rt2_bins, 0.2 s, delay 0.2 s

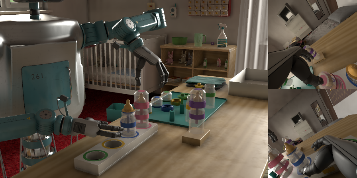R 444 70 882, 6 96 -26, 100 -6 0, 72, tips 15 3 124, 22 90 126, 5 90 125. L 454 249 1009, 0 0 -100, -87 -49 0, 71, tips 15 -4 125, 21 -90 125, 4 -90 126. Base. Camera 1260 -578 1291, -71 66 -25, 68 73 -1

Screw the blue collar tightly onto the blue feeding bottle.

0 129 144 126 128 128 128 62 128 128 128 128 128 128 128 128 128 118 163 123 128 129 139 66 128 128 128 128 128 128 128 128 128 128 128 128
